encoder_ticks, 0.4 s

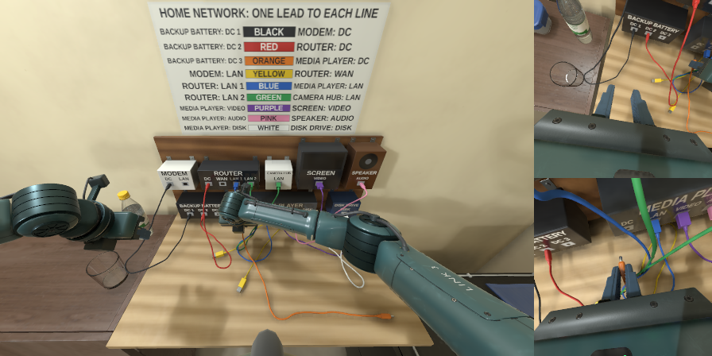R joints 67 -4 -85 65 37 -76 74, 565 84 93, 51 0 -86, 0 -100 0, 10. L joints 110 82 -115 133 64 -67 57, 416 318 219, 49 1 -87, 2 -100 0, 30. Torso joints 494. Base. Head 0 34. Camera 118 0 591, 83 0 -56, 0 -100 0
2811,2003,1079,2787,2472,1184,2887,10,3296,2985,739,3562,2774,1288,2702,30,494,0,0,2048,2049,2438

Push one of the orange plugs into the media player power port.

2791,1978,1087,2632,2473,1295,2807,0,3296,2985,739,3562,2774,1289,2701,30,494,0,0,2048,2049,2437
